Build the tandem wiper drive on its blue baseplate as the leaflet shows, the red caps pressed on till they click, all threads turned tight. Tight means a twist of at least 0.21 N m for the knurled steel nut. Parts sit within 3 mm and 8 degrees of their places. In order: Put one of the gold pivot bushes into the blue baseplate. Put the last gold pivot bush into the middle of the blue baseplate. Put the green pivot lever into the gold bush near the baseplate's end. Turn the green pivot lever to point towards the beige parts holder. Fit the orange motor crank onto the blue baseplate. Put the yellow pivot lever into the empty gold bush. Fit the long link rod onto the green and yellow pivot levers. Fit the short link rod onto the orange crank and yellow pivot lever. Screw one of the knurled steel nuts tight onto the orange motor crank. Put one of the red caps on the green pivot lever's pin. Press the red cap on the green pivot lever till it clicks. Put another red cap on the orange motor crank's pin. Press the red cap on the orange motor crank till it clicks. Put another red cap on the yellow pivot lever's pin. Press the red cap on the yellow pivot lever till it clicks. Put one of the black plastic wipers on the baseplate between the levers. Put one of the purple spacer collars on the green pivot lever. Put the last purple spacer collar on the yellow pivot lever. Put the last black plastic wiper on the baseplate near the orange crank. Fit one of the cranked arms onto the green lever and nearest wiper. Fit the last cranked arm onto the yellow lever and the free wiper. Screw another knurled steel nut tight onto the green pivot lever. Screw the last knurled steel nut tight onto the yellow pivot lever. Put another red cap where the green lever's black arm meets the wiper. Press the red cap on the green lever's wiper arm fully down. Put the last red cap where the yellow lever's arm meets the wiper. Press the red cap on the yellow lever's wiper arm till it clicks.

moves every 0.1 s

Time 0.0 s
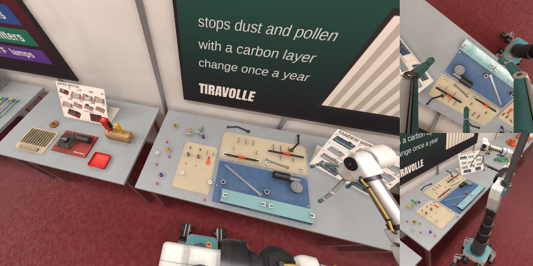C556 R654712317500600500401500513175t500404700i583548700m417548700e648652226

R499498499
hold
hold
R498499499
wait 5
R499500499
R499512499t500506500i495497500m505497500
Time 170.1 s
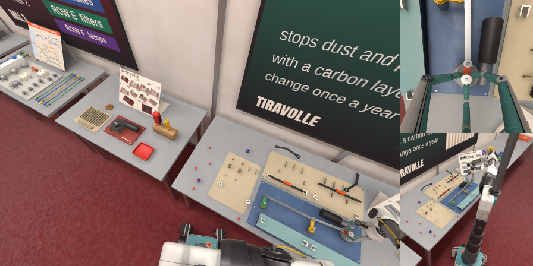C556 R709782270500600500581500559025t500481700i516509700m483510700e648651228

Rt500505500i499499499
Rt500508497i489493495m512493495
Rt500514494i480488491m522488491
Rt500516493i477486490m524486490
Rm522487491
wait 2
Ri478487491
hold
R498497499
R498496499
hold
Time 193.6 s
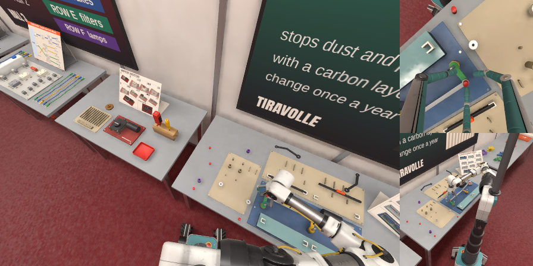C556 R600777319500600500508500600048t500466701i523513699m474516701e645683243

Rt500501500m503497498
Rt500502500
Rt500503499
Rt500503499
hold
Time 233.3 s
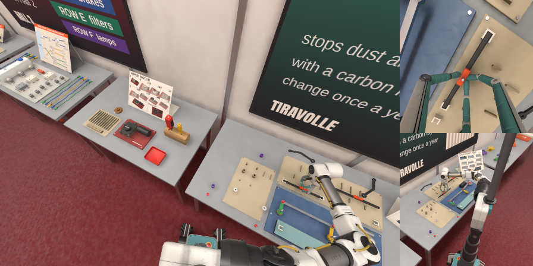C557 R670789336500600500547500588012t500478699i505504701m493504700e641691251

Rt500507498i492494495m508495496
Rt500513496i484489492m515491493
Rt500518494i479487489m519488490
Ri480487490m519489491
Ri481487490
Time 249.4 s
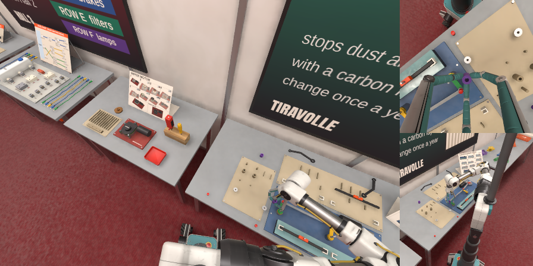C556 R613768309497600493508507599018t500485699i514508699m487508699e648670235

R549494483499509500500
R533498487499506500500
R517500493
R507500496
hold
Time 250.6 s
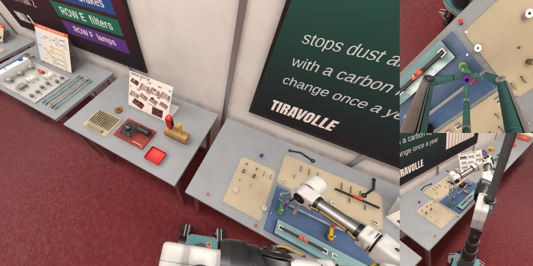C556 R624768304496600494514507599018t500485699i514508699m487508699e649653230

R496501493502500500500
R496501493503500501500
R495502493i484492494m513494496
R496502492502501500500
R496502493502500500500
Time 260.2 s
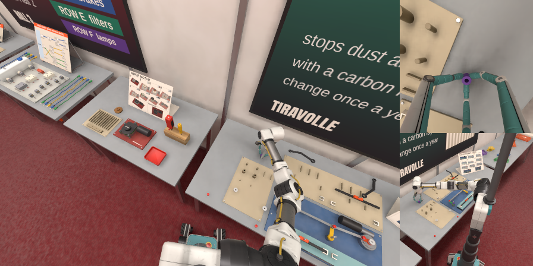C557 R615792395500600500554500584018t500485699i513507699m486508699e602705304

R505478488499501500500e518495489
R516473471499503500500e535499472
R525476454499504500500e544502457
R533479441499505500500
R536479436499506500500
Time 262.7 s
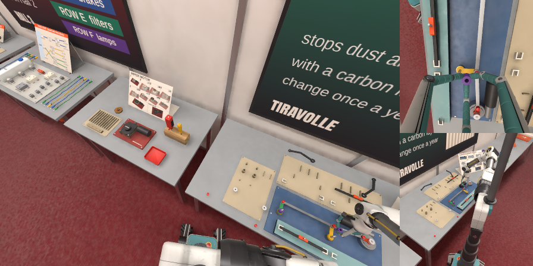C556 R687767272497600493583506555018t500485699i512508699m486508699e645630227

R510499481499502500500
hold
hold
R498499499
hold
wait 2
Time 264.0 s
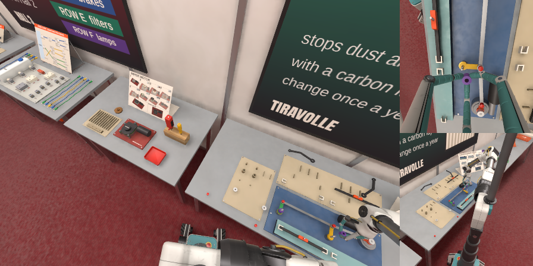C556 R689767269497600492584507554018t500485699i513507699m487510699e644629226

Rt500509497i484493494m513491495
hold
R497499499
R495500498501500499500
R494500497
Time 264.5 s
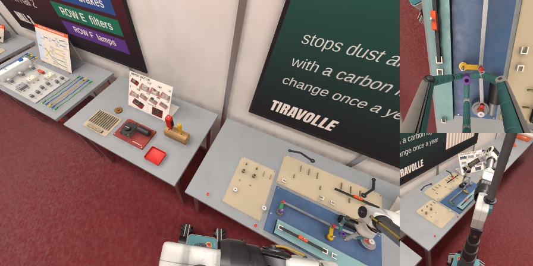C556 R688768269497600493584506555018t500485699i513507699m486509699e644629226

R493500497502500499500
R492500497502500499500
R492501496502500499500
R492501496502500498500
R492501496502500498500i484494494
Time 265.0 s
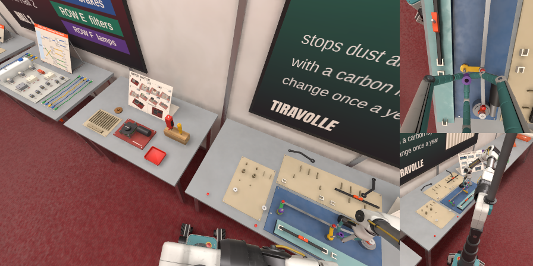C556 R685769268499600495584503555018t500485699i513507699m486509699e643626226

R492501497502500498500
R492501497503500499500
R493501497
R494502497502500499500
R495504498
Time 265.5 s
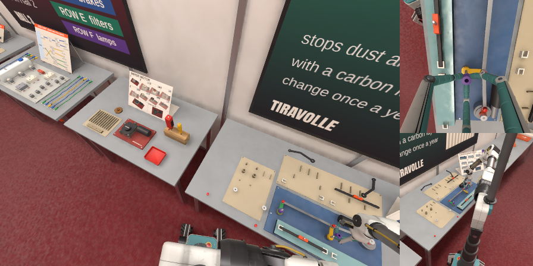C556 R683770267500600498584501555018t500485699i512508699m486509699e643624226

R496505498
R498505500
R498506499
R499506499
R499505499
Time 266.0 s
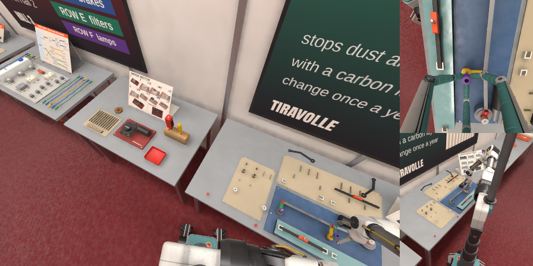C556 R683773267501600499584500555018t500485699i512508699m486509699e643626226

R499505499
R499505499
R498506499
R498506500
R498506500
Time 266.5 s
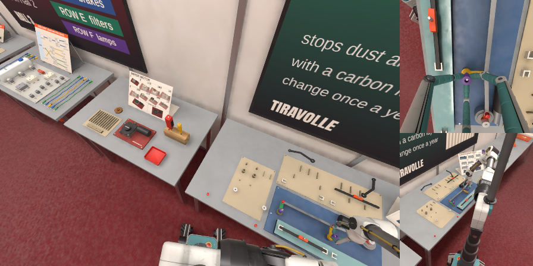C556 R683776267501600499584500555018t500485699i512508699m486509699e644628227

R499505500
R499505499
R499505499
R498506499
R498506499
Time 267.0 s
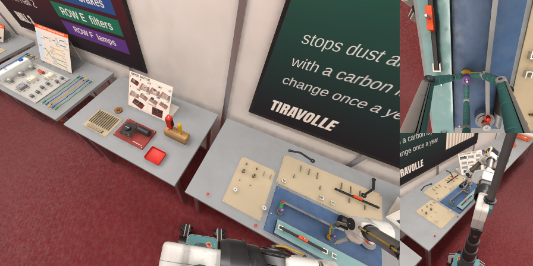C556 R683779267501600499584500555018t500485699i512508699m486509699e645630227

R498506499
R499505499
R499505499i486493495m515492494
R499505499
R498504499
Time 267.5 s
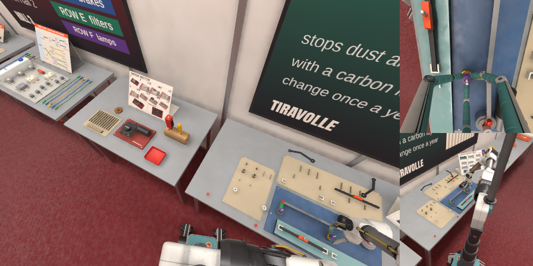C556 R683781267501600499584500555018t500485699i513508699m486509699e645632227

hold
R498500500
hold
hold
Rt500504499i492497498m507496498
Rt500499500i500500501m500500501
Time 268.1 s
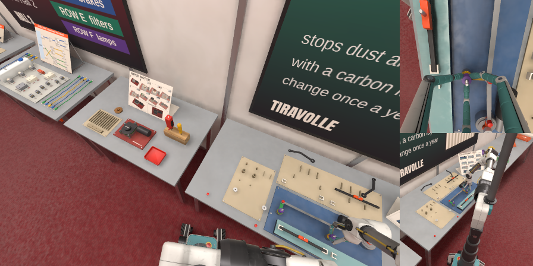C556 R683782267501600499584500555018t500485699i513508699m486509699e646633227

Ri501500500m499500500
Rt500498500i501501500m499501500
Rt500498500i502501499m499501499
Rt500497500m498501500
Rt500494500i506503500m494503500
Rt500494500m496502500
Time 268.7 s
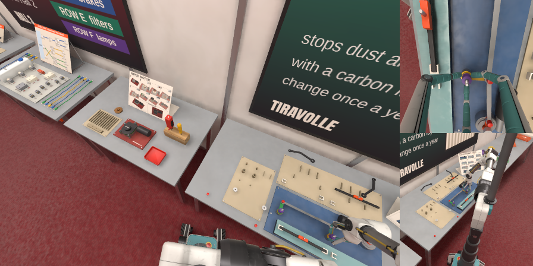C556 R683782267501600499584500555031t500479699i518511700m481512699e646633227

Rm497501500
hold
hold
Ri501500500
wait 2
R499490499t500498500i502501500m498501500
R499480499
R499468499
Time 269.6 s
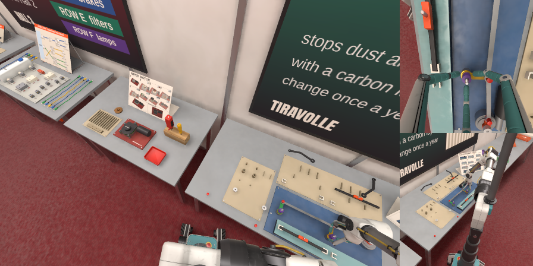C556 R683780267501600499584500555039t500474699i522513700m478513699e645631227

R498462499t500499500
R498465500
R498473499
R498484500
R498492499
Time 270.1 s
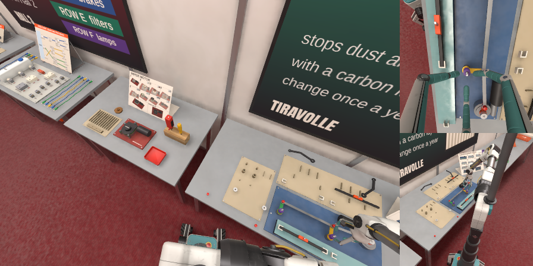C556 R683767267501600499584500555040t500473699i523513700m477513699e642622225

hold
R499498499
hold
hold
B500498499
B502491495
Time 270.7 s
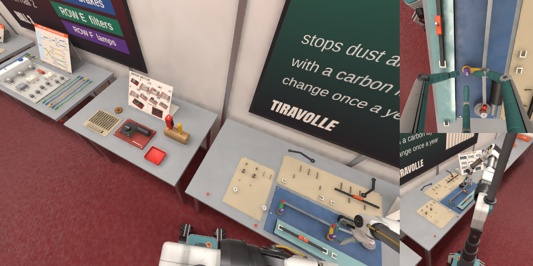C556 R683767267501600499584500555040t500473699i523513700m477513699e642621225

B504481489
B505471483
B507462479
B508454474
B509448471
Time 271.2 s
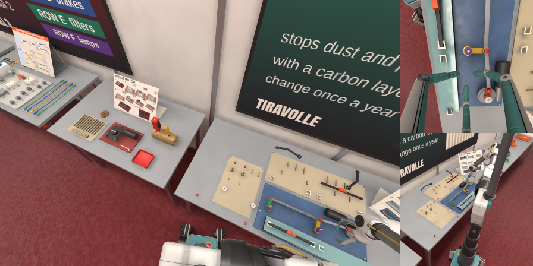C556 R686767267501600499584500555040t500473699i523513700m477513699e646623224

B509445469
B510444467
B509444467
B509445468
B509449470
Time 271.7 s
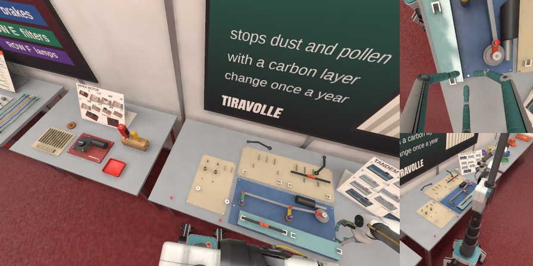C556 R684767267501600499584500555040t500473699i523513700m477513699e642622225

B508454473
B507461478
B505470483
B504479488
B502489493
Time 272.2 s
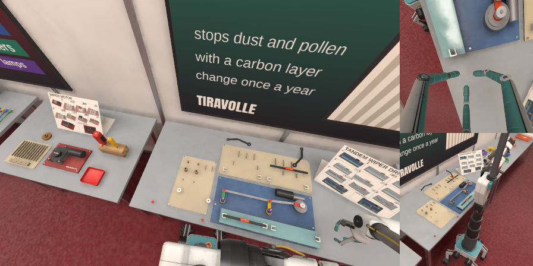C556 R680768267500600499584500555040t500473699i523513700m477513699e638621225

hold
hold
R497497500
hold
hold
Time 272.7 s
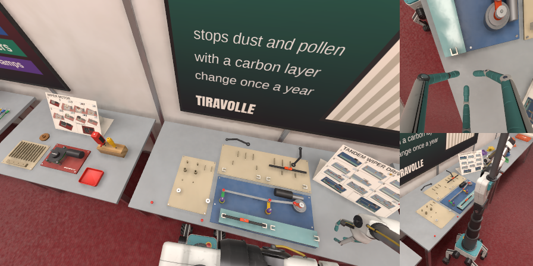C556 R682766267501600499584500555040t500473699i523513700m477513699e642621225

hold
hold
hold
hold
R498497500
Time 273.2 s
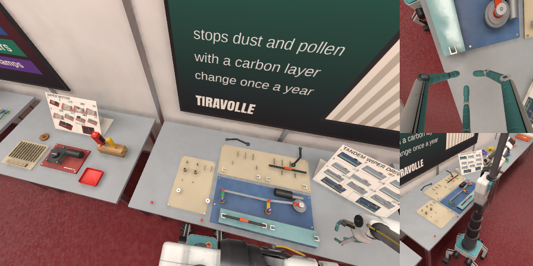C556 R683767267501600499584500555040t500473699i523513700m477513699e642622225

R497490505
R494483513500501500500
R489484531500503500500
R484491549500504500500
R480499563500505500500
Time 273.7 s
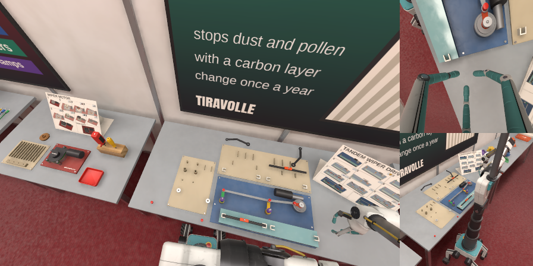C556 R681763276501600499585500553040t500473699i523513700m477513699e642621226

R478504569500506500500
R478505571501506500500
R478506571501506500500
R478507570501506500500
R478508569501506499500
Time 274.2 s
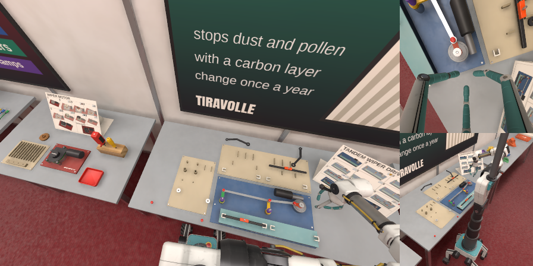C556 R671766309500600498589501545040t500473699i523513700m477513699e648644231

R479509567501506499500
R480511566501506499500
R479513567501506500500
R477515569501506499500
R475516570500505499500
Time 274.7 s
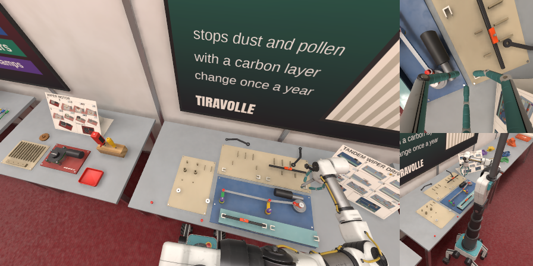C556 R662772337499600500593501537040t500473699i523513700m477513699e643689245

R476516570500505499500
R477516567501505499500
R479515563501505499500
R483513550
R488510535501503498500
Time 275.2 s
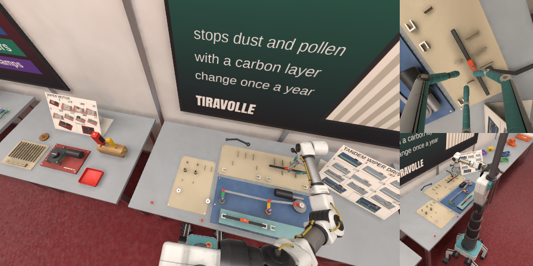C557 R655779363499600499595501530040t500473699i523513700m477513699e629702273

R493506519
R496502508501501499500
hold
hold
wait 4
R500498497
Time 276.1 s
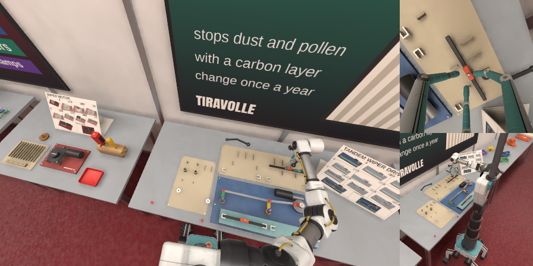C557 R654780367500600500596500529040t500473699i523513700m477513699e626703278

Re502496501
hold
hold
hold
R498505499
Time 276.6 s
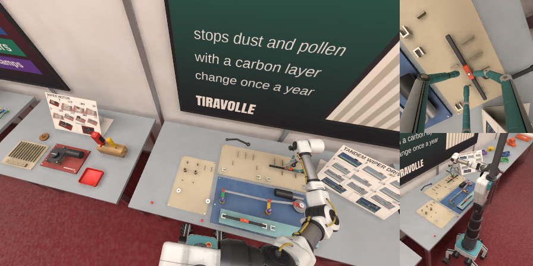C557 R654780366500600500596500529040t500473699i523513700m477513699e627702277

R497512499
R497517499
R497517499
R498515499
R498513498
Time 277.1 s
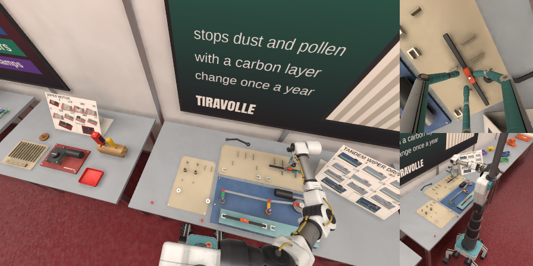C557 R654787366500600500596500529040t500473699i523513700m477513699e625704278

R499508498
hold
hold
hold
Rt500502500i497498500m502499500
Rt500505500i495497500m504498500
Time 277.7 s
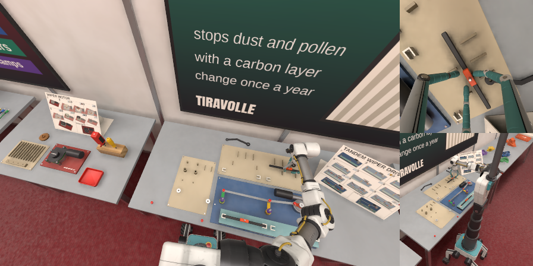C557 R654789366500600500596500529038t500475699i521512700m478513699e624705279

hold
Rt500504500i495497500m504498500
Rt500504500i495497500m504497500
Rt500504500i495497500m504497500
Rt500505500i499500500m504498500
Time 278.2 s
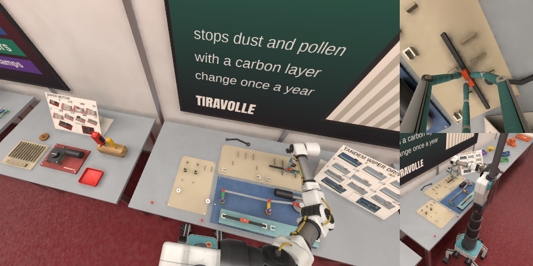C557 R654789366500600500596500529024t500481699i516509700m484509700e624705279

Rt500505500m505498500
Rt500505500m505498500
Rt500505500m505498500
Rt500505500i498499499m505497500
Rt500506500m505497500
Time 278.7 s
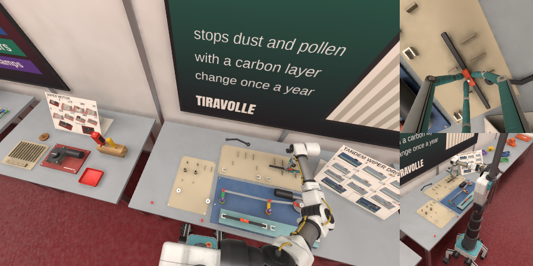C557 R654789366500600500596500529017t500488700i518510700m490505700e624705279

Rt500506500m505497500
Rt500506499m506497499
Rt500507499i498499499m506497499
Rt500505498i493495497m506497497
Rt500510496i483490494m512494494
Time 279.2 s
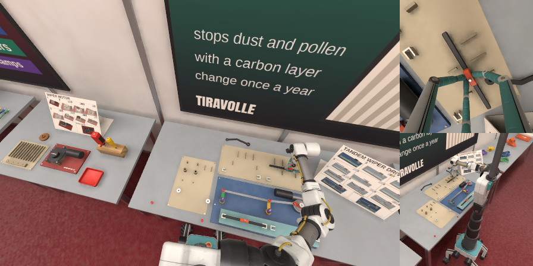C557 R654789366500600500596500529010t500493700i519511700m494502699e624705278

Rt500514493i475485490m519489490
R498498499t500515493i475485490m520490490
hold
Rm519490491
Rt500514495i477486491
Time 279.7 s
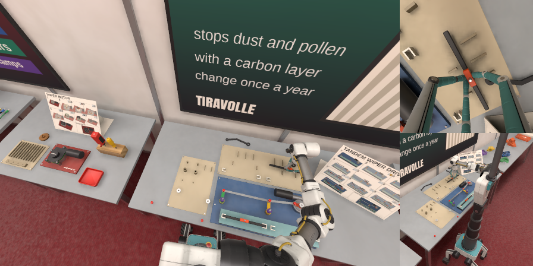C557 R654789366500600500596500529008t500495698i517511700m495501698e624705278

hold
hold
R498486496i476485490
R497473491
R495462474
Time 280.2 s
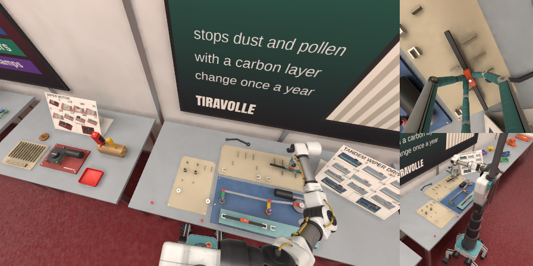C557 R653784365500600500596500529008t500494699i517511700m495501698e626704276

R491459456
R488459440e536480434
R485460432
R485463428
R484466427
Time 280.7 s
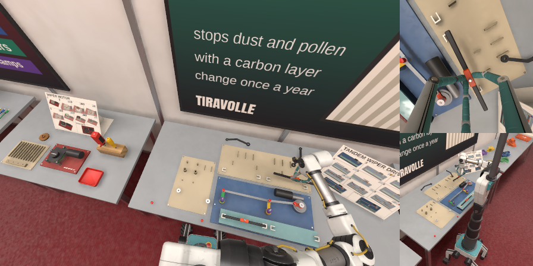C557 R649769340501600501596499529008t500494699i517511700m495501698e640695250

R486473435
R487480444
R488486453
R487489453499499501500
R486492447e499382496
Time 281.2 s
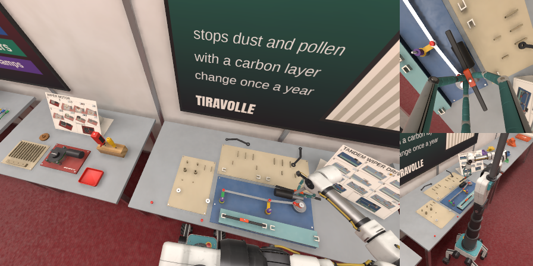C556 R644762318501600500595499530008t500494699i517512700m495501698e648659232

R485495439t500515494i478484490
R485502430
R486508423500501501500
R485515422
R484519423
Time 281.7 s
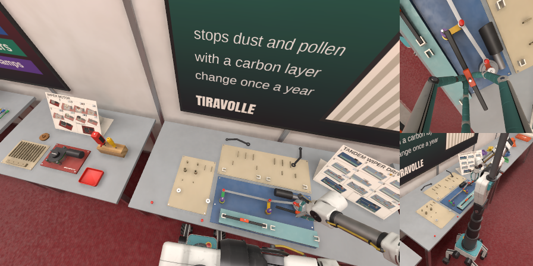C556 R638765289501600500595499530008t500494698i517511700m495501698e643623230

R484522426
R484522431
R486517444
R489512459
R493506477
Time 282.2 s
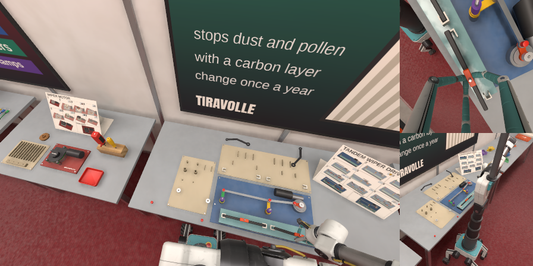C556 R633773265500600501596500530008t500494698i517511700m495501698e640618223

R496503489
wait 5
R499499500
hold
hold
R499499500
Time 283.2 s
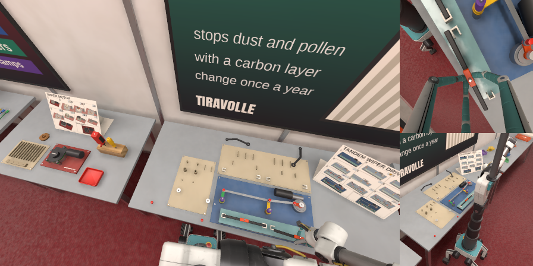C556 R633774263500600500595500530008t500494698i517511700m495501698e640619222

hold
Rt500516494i479484491
hold
hold
R499500502498500500500
R499501504497499500500
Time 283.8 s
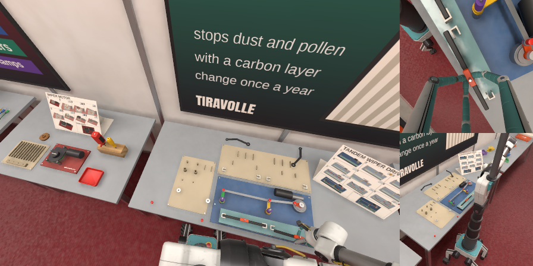C556 R633774264500600499596500530008t500495699i517511700m495501698e641619223

R499502507495499500500
R499502507495498500500
R499502508495498500500
R499502507495498500500
R499502507495498500500
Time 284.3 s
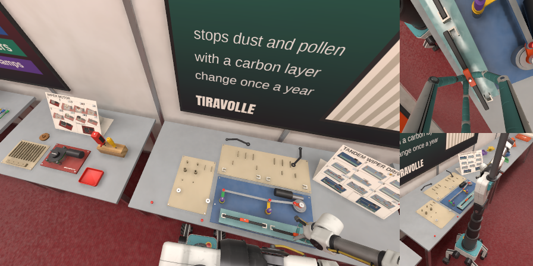C556 R633775266500600492595503532008t500495699i518511700m495501698e643622227

R499502507494498500500
R500501507494498500500
R499502508495499500500
R499502508495499500500
R499502507495498500500
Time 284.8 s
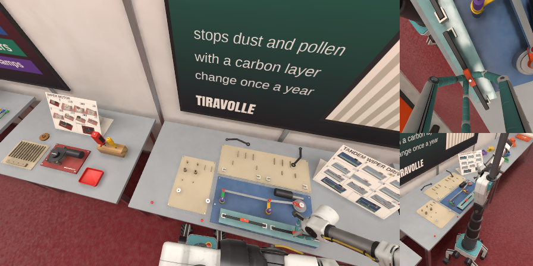C556 R633777269500599484594506534008t500495699i518510700m495501698e645628230

R499502505496498500500e504514506
R499504503e503511505
R498505500499500500500
R498503500
R497501500
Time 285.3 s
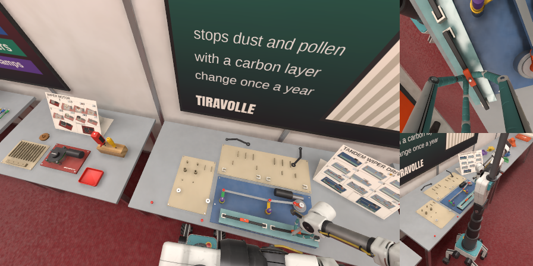C556 R633778270500598481594507535008t500495699i518510700m495501698e646632231

R497501500500500501500
R498501499501500502500
R499502499501500503500
R499502499501500503500
R499501500
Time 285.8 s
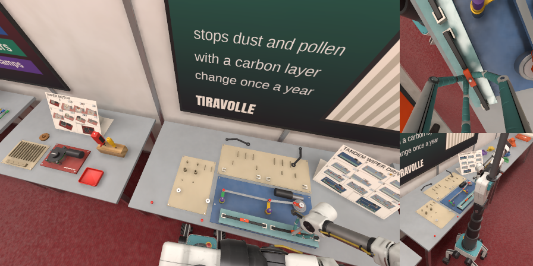C556 R633779270497598482593510535008t500495698i517511700m495501698e646632231

R499500501
hold
hold
R499501499504500499500
R499503497508500498500
